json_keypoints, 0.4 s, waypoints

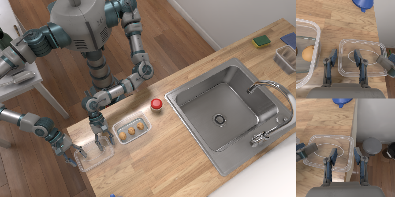R 537 -322 25, 70 23 -68, 17 -97 -16, 50. L 544 -184 23, 71 -12 -70, 0 -99 16, 50. Base. Camera 852 -152 991, -39 25 -89, 52 85 1
{"right": {"points": [453.1, -349.9, 105.7, 531.5, -288.4, 30.2, 543.1, -356.5, 19.2]}, "left": {"points": [459.2, -169.8, 107.0, 544.0, -218.4, 29.0, 544.3, -149.1, 17.8]}, "base": [0.0, 0.0, 0.000]}

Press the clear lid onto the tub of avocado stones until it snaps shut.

{"right": {"points": [453.1, -349.4, 103.1, 531.5, -288.1, 27.5, 543.0, -356.2, 16.5]}, "left": {"points": [458.7, -169.4, 103.4, 543.4, -217.9, 25.2, 543.7, -148.6, 14.1]}, "base": [0.0, -0.1, 0.000]}
